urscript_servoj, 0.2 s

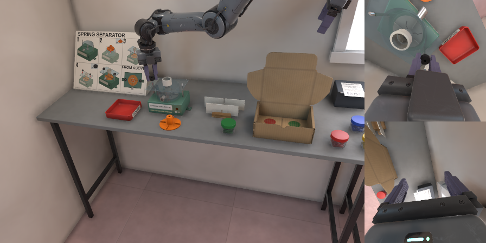R joints -10 12 -38 141 5 -106 150, 304 -57 336, 28 19 -94, 89 -43 17, 94. L joints 28 16 42 56 69 -81 77, 390 623 147, 0 1 -100, -17 99 1, 24. Torso joints 620. Base. Camera -763 559 697, 82 -4 -57, -9 -99 -7
servoj([-0.1776, 0.2043, -0.6572, 2.4541, 0.0826, -1.8426, 2.6113]) # right
rq_move(0) # right
servoj([0.4941, 0.2806, 0.7325, 0.9730, 1.2038, -1.4185, 1.3451]) # left
rq_move(189) # left
set_torso([0.620])
set_base([0.000, 0.000, 0.0000])

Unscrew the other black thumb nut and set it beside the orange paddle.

servoj([-0.1784, 0.2053, -0.6576, 2.4550, 0.0823, -1.8426, 2.6122]) # right
servoj([0.3921, 0.2993, 0.6735, 1.0730, 1.1210, -1.5421, 1.1028]) # left
rq_move(210) # left
set_base([0.000, 0.000, 0.0001])
